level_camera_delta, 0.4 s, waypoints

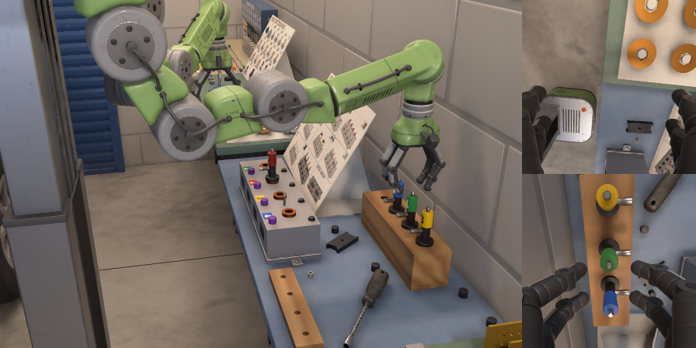R 305 502 1073, 0 100 0, -98 0 -18, 45, tips 18 -30 147, 18 31 147, -18 31 146, -18 -31 146. L -141 485 1681, 0 100 0, 96 0 27, 126, tips 18 74 147, 18 -74 147, -18 -74 147, -18 74 147. Base. Camera 682, -1 41 91, 100 2 0

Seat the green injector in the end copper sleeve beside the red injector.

R500539502500501500469t500517500i500482500m500484500r500516500 L501500500500501500500 B499501500
